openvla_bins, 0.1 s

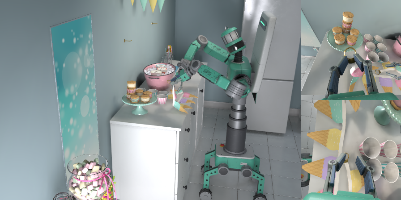R 196 -77 2706, -34 94 -5, -90 -31 30, 30. L 153 -127 2439, -77 44 46, 9 -64 76, 18. Base. Camera 1016, 0 -93 -36

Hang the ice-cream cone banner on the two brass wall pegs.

128 131 132 130 120 118 65 128 128 128 128 128 128 32 128 128 128
